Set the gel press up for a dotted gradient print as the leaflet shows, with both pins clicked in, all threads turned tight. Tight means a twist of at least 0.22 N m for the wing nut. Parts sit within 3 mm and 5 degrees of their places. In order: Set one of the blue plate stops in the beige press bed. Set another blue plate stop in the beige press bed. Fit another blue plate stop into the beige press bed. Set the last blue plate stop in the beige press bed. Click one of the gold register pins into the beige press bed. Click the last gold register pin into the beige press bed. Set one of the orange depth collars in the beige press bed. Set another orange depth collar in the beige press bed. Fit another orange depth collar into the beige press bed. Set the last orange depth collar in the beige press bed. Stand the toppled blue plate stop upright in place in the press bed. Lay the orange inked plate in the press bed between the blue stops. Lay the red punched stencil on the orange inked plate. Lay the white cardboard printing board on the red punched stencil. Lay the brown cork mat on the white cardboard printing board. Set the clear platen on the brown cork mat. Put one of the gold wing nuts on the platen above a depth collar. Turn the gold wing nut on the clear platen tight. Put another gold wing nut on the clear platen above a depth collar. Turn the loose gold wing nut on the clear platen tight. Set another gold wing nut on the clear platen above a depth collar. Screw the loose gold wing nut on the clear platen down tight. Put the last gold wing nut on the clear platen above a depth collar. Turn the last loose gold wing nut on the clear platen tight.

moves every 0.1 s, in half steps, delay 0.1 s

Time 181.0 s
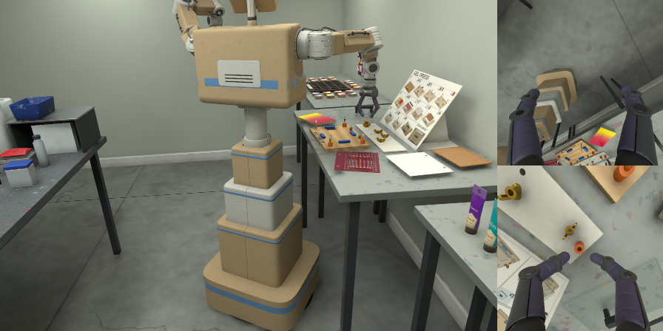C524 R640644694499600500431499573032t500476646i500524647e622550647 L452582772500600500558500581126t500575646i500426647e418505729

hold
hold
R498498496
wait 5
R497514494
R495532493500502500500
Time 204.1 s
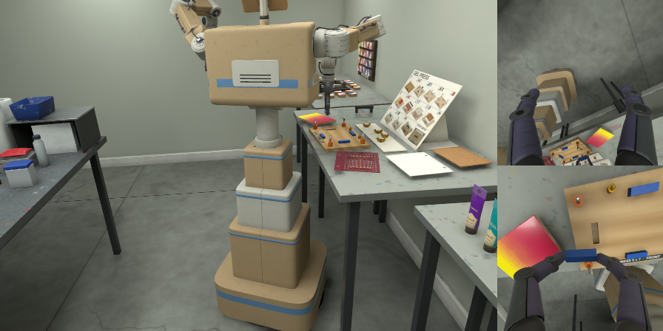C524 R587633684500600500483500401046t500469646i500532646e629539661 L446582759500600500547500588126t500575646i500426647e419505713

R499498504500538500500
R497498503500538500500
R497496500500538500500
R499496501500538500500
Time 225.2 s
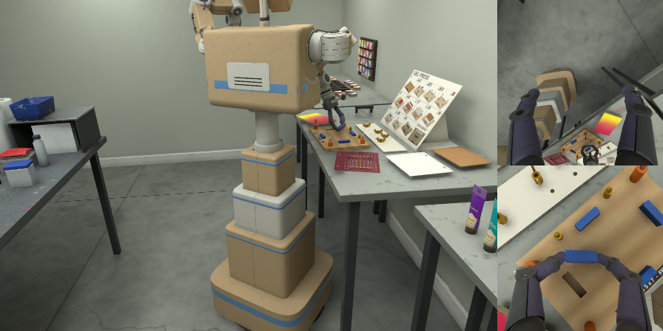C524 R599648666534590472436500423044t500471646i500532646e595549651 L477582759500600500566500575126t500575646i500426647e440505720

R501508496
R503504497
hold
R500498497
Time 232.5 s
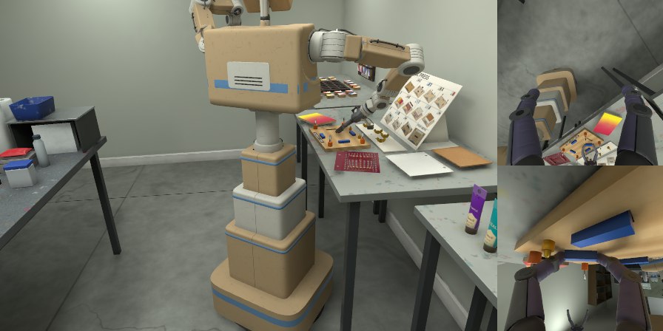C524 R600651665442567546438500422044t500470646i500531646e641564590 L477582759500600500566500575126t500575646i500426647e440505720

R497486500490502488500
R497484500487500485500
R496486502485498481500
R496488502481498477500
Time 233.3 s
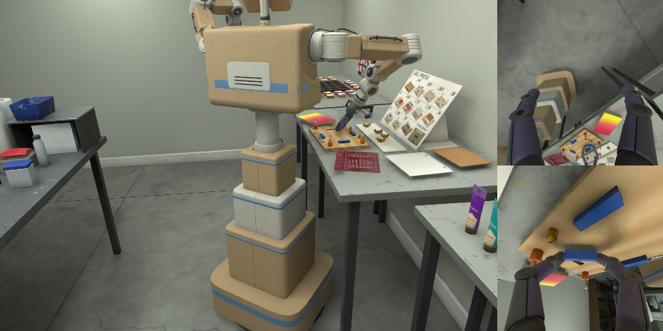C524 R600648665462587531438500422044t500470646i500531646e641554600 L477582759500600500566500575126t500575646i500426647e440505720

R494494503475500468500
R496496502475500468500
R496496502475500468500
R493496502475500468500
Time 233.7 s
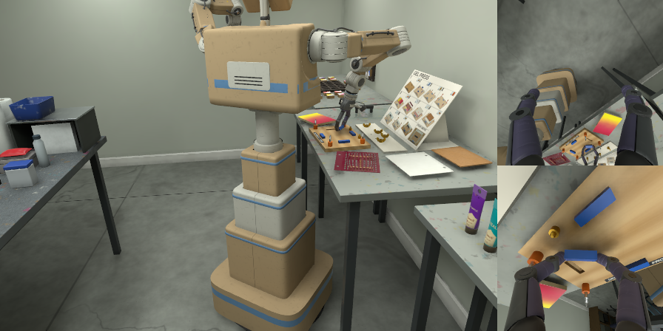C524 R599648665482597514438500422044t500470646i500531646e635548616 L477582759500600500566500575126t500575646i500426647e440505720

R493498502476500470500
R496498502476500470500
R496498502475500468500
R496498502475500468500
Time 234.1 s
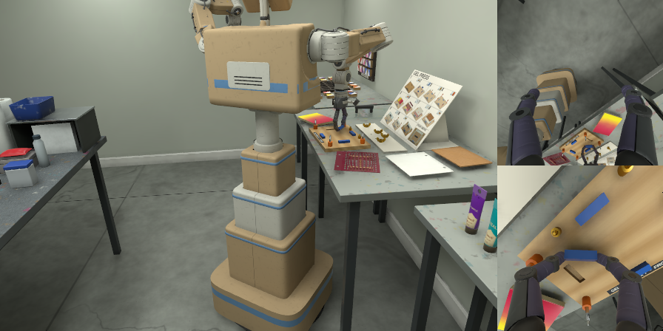C524 R599648665503600497437500422044t500470646i500531646e623546633 L477582759500600500566500575126t500575646i500426647e439505720

R494500500475500468500
R496502499475498468500
R494502500476498470500
R496500499481500474500
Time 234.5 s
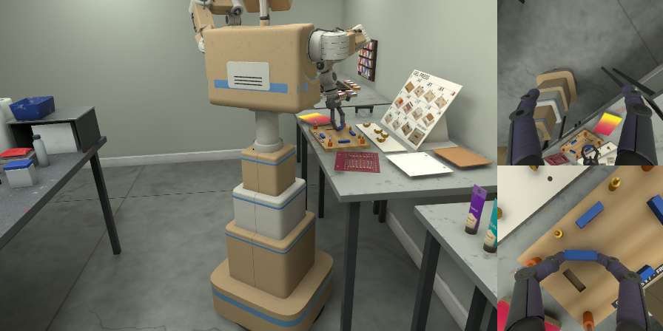C524 R599648666525595479438499422044t500470646i500531646e605548647 L477582759500600500566500575126t500575646i500426647e439505720

R496498499485500478500
R499498499491500486500
R500498497
hold
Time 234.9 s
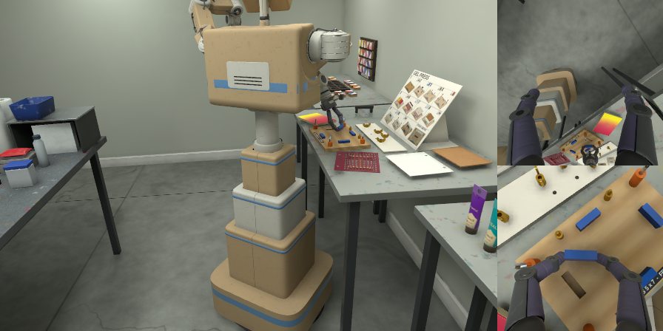C524 R598648666539587469437500422044t500470646i500531646e590553653 L477582759500600500566500575126t500575646i500426647e440505720

hold
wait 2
R501496496
hold
hold
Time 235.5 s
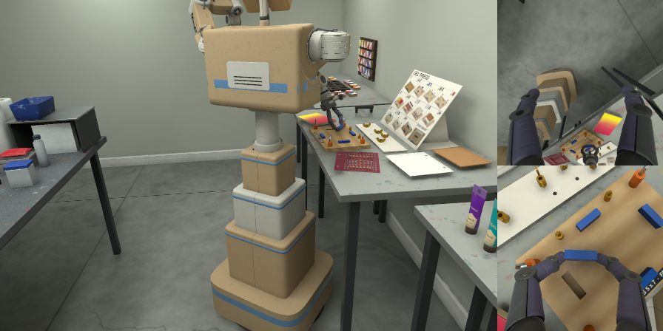C524 R598648666539586469438500422044t500470646i500531646e589553653 L477582759500600500566500575126t500575646i500426647e440505720

R501498496
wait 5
R500500497
R500504497
R501506496
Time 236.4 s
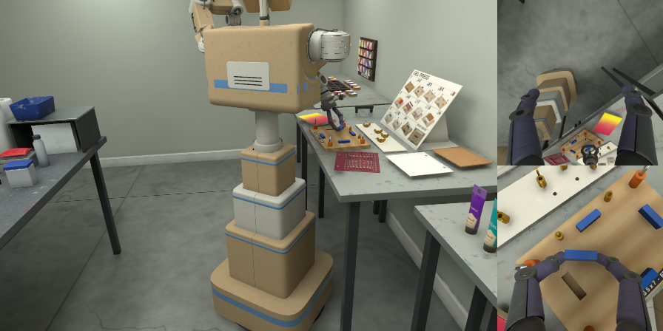C524 R599649666539586469438500422044t500470646i500531646e590553653 L477582759500600500566500575126t500575646i500426647e440505720

R501506496
R500504494
R498502496
hold
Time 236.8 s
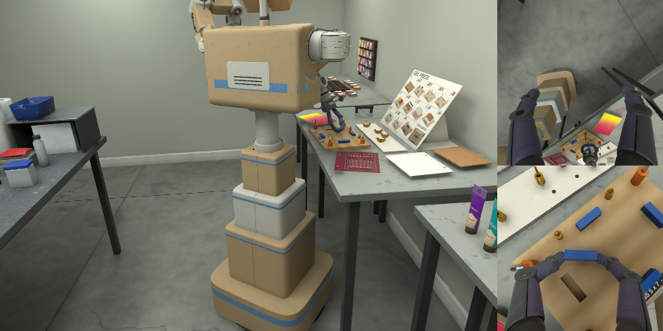C524 R599650666539586469438500422044t500470646i500531646e589554653 L477582759500600500566500575126t500575646i500426647e440505720

hold
Rt500512497i500482496
Rt500504499i500494499
Rt500499500i500501500
Rt500497500i500503500
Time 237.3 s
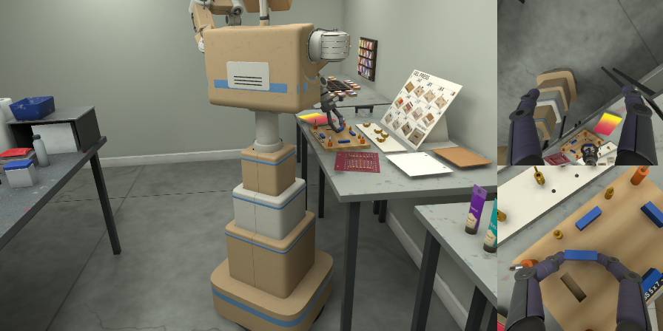C524 R598650666539586469438500422045t500470646i500531646e589555653 L477582759500600500566500575126t500575646i500426647e440505720

Rt500495500i500505500
Rt500492500i500506500
Rt500494500
Ri500502500
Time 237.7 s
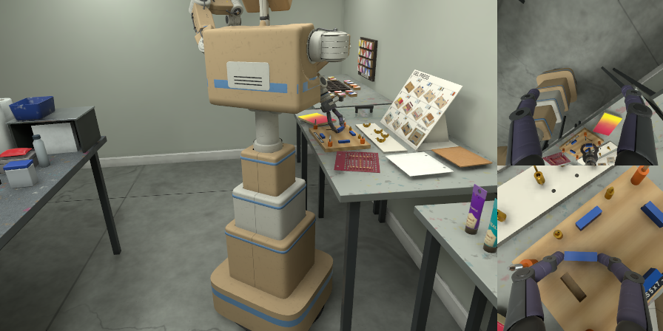C524 R598650666539586469438500422054t500465646i500536646e589555653 L477582759500600500566500575126t500575646i500426647e440505720

hold
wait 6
R503496494504500504500
R503496494509500511500
R504496496512500514500
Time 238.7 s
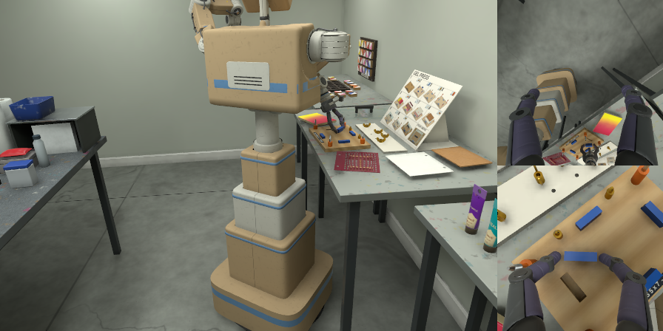C524 R598650666538587469438500422060t500461646i500538646e590554652 L477582759500600500566500575126t500575646i500426647e440505720

R503496497512500514500
R501494496509500514500
R500494494509500514500
R503496494510500512500e536480482
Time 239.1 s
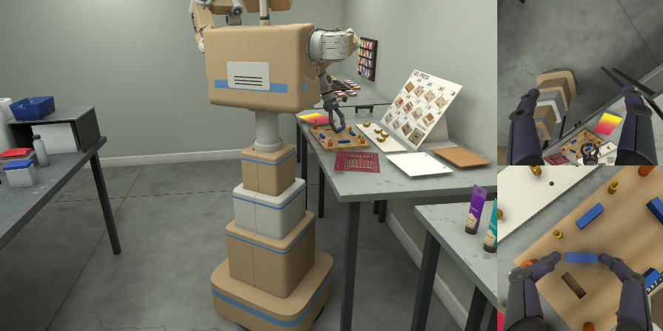C524 R599650666530592476438500422060t500461646i500538646e600551649 L477582759500600500566500575126t500575646i500426647e440505720

R503496494510500512500
R503496494510500512500
R501496496511500515500
R501496496511500515500
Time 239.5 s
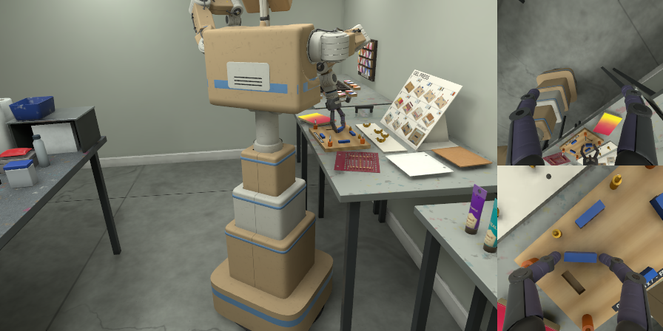C524 R599650665522596483438500422060t500461646i500538646e608547645 L477582759500600500566500575126t500575646i500426647e440505720

R501496496510500512500
R503496494510500512500
R503496494510500512500
R504496496510500512500
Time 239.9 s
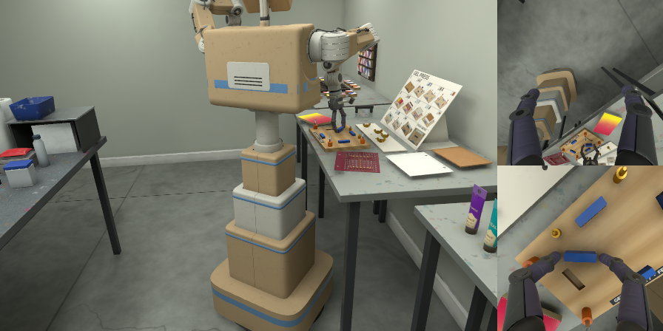C524 R599649665513599490438500422060t500461646i500538646e616546640 L477582759500600500566500575126t500575646i500426647e440505720

R503496497512500514500
R501496496511500515500
R501496496509500511500
R501496496505500507500
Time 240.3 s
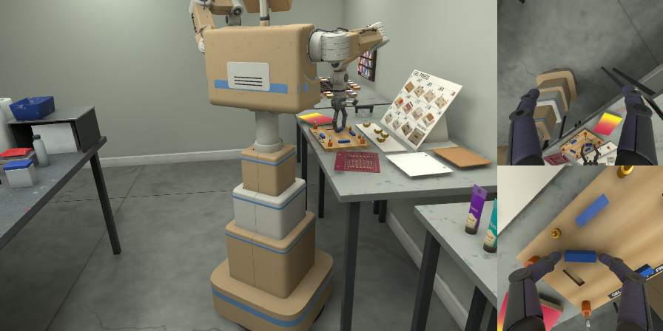C524 R599649665503600498438500422060t500461646i500538646e623546633 L477582759500600500566500575126t500575646i500426647e440505720

hold
hold
hold
hold
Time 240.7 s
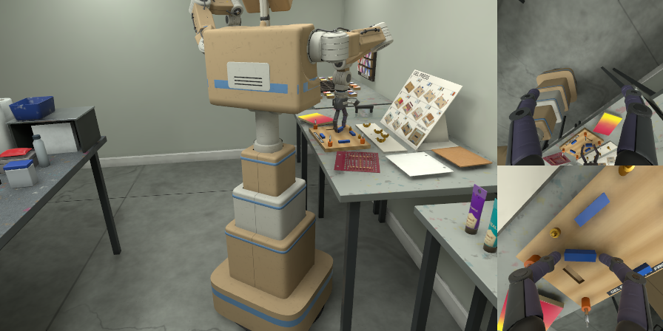C524 R599649665500600500438500422060t500461646i500538646e625546631 L477582759500600500566500575126t500575646i500426647e440505720

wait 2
Rt500505500i500495500
hold
Ri500495500
Rt500505500i500495500
Rt500505500i500495500
Ri500495500
hold
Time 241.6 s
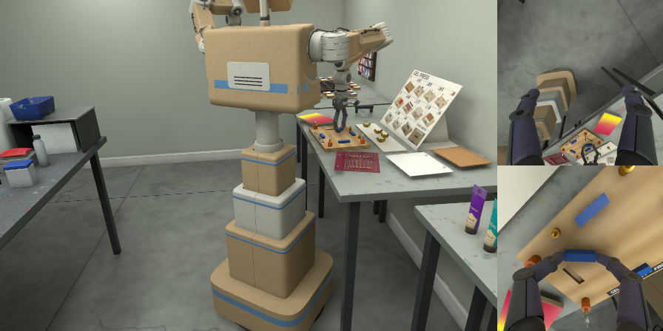C524 R599649665500600499438500422047t500468646i500532647e625546631 L477582759500600500566500575126t500575646i500426647e440505720

Rt500508498i500487497
Rt500514496i500478494
Rt500515496i500477493
R500490497501502501500t500516496i500476493
R497474500500506500500
R494470503500516500500
R489480509500528500500
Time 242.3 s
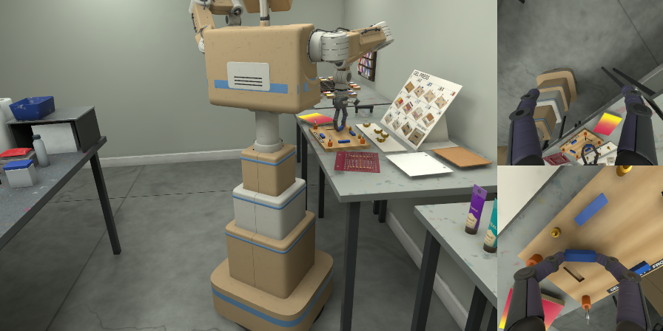C524 R599647665500600500437500423044t500469646i500530646e625544631 L477582759500600500566500575126t500575646i500426647e440505720

R489490512500536500500
R488496513500540500500
R486498512500538500500
R486498512500540500500
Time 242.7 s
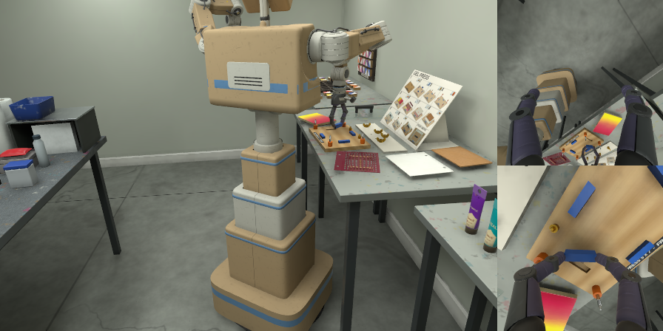C524 R597644668500600500421500439044t500469646i500530646e624544632 L477582759500600500566500575126t500575646i500426647e440505720

R486496515501540499500
R488496513501538499500
R488498513501538501500
R486498512501538501500
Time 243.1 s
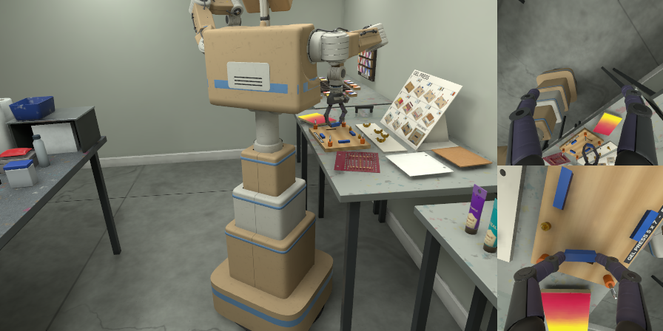C524 R594644671501600500407500464044t500469646i500530646e621546635 L477582759500600500566500575126t500575646i500426647e440505720

R488500510500536500500
R489506509500530500500
R493508505500520500500
hold
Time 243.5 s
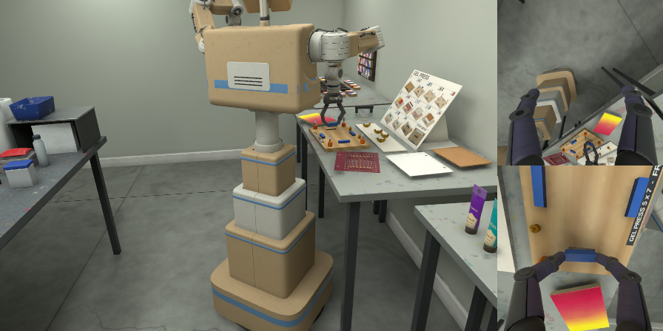C524 R591645674500600500401500489044t500469646i500530646e619549637 L477582759500600500566500575126t500575646i500426647e440505720

hold
hold
R501498499
hold
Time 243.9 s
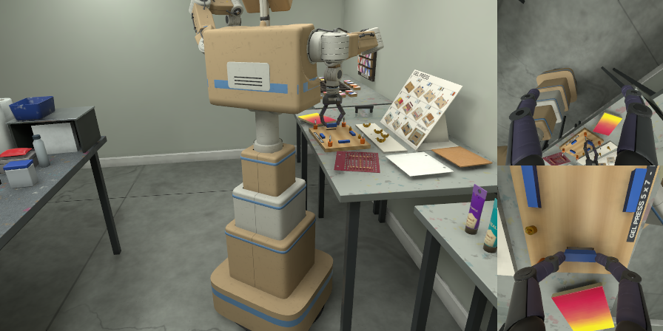C524 R591646675500600500400500492044t500469646i500530646e619550637 L477582759500600500566500575126t500575646i500426647e440505720

hold
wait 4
R500500497
R497504497
R497508497
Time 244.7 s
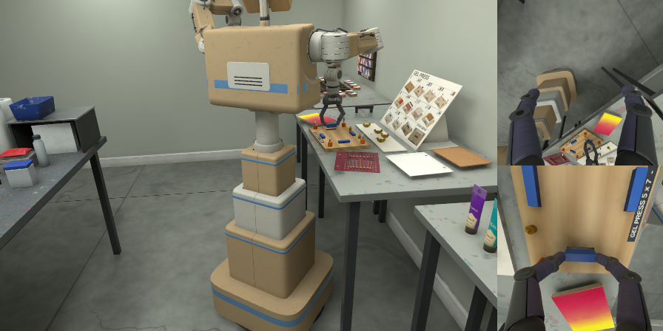C524 R591646675500600500400500492044t500469646i500530646e619550637 L477582759500600500566500575126t500575646i500426647e440505720

R500508497
R500508497
R500508497
R500510497
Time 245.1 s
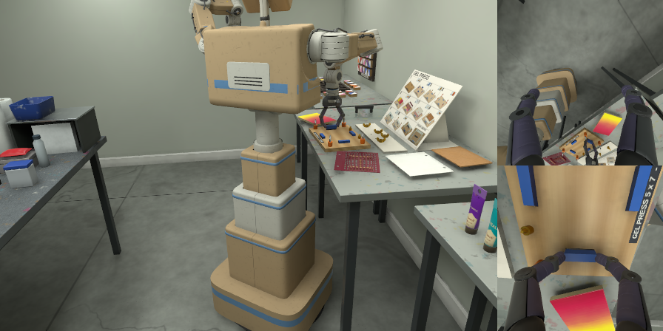C524 R591648675500600500400500492044t500469646i500530646e618551637 L477582759500600500566500575126t500575646i500426647e440505720

R500508497
R500506497
hold
hold
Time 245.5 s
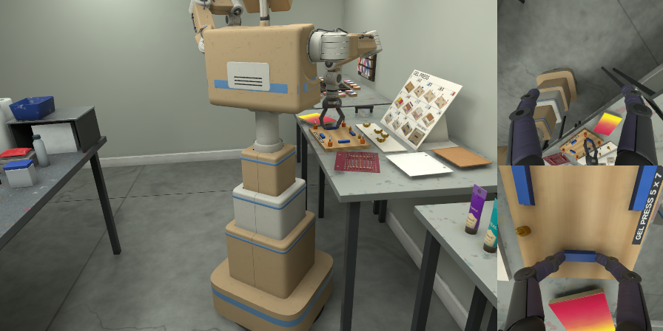C524 R591650675500600500400500492044t500469646i500530646e618553638 L477582759500600500566500575126t500575646i500426647e440505720

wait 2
Rt500509498i500487497
Rt500501500i500499500
Rt500498500i500502500
Rt500496500i500504500
Rt500493500i500507500
Rt500493500i500508500
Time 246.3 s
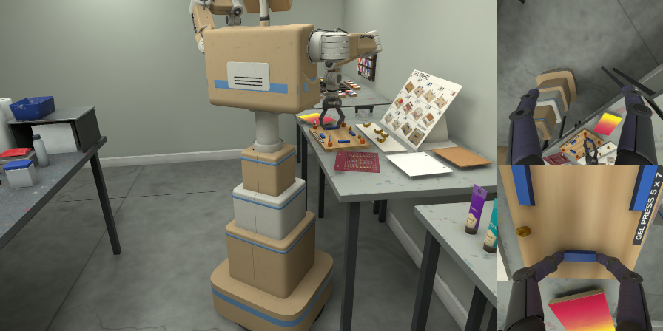C524 R591650675500600500400500492050t500466646i500533646e618553638 L477582759500600500566500575126t500575646i500426647e440505720

Rt500496500i500506500
hold
Ri500501500
hold
Ri500499500
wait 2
R501474496t500489500i500511500e500480503
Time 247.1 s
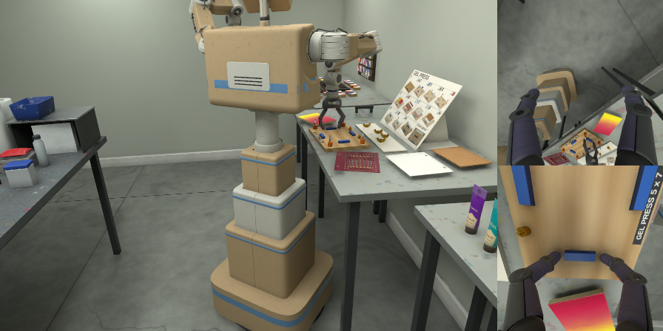C524 R591650675500600500400500492061t500461646i500539646e618553638 L477582759500600500566500575126t500575646i500426647e440505720

R503446497t500477500i500523500e504458498
R506422500t500467500i500533500
R516416504500496500500t500468497i500533496
R543434515500486500500t500480496
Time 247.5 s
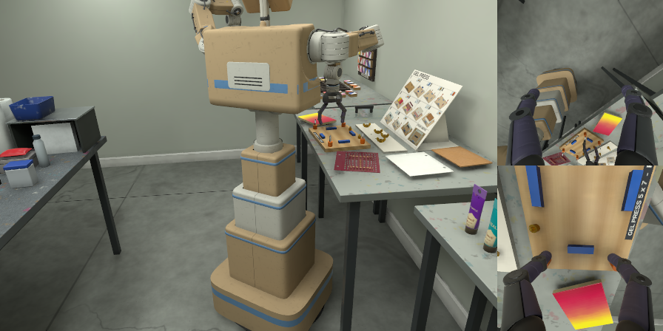C524 R591641675500600500400500492102t500440647i500558647e619546637 L477582759500600500566500575126t500575646i500426647e440505720

R572464528500478500500t500490496
R589486536500474500500
R595494536500472500500
R589496533500472500500
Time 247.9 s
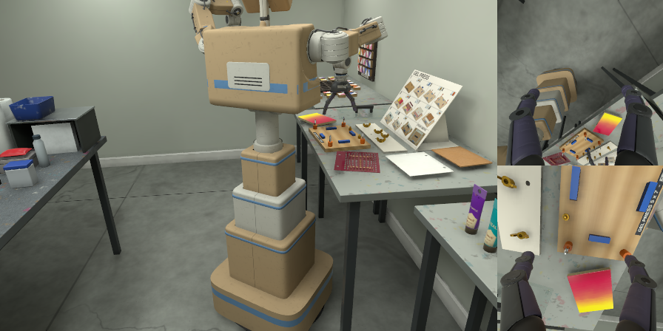C524 R604632681500600500402500479126t500419643i500580643e621539635 L477582759500600500566500575126t500575646i500426647e440505720

R582496532501472499500
R567496524501478499500
R547498517501484499500
R526498507
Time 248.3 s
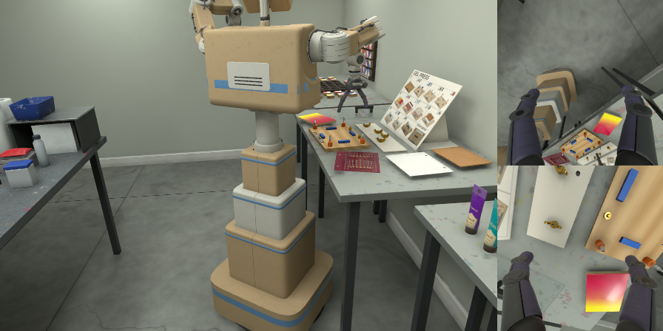C524 R621632688499600500408499461126t500419642i500580643e618540637 L477582759500600500566500575126t500575646i500426647e439505720

R508498500
hold
hold
hold
hold
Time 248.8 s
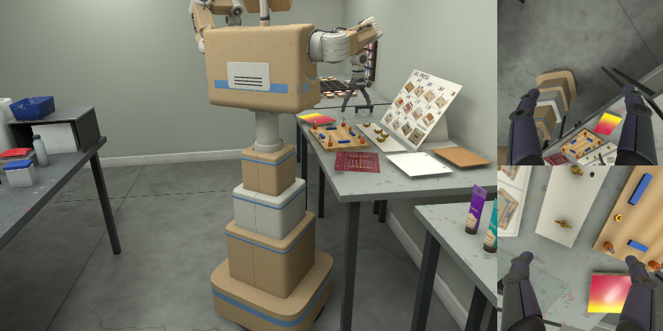C524 R624632689500600500409500458126t500419642i500580643e617540638 L477582759500600500566500575126t500575646i500426647e439505720

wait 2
B500503500
B501513499
R498498496 B501526498
B502540497
